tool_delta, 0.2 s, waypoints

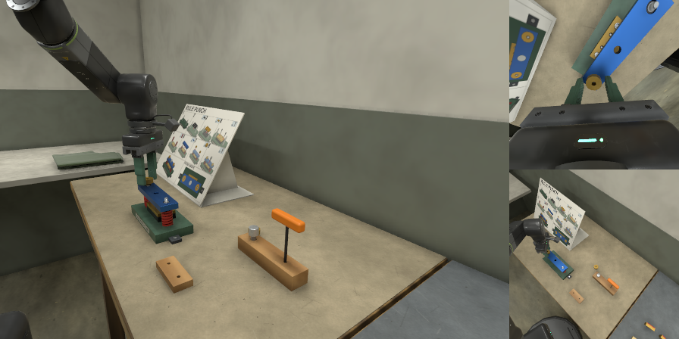R -278 240 733, 0 100 0, -22 0 -98, 40. Base. Camera 342, 1 28 96, 100 -2 0

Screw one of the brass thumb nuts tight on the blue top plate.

R500499500500500442500 B500500500
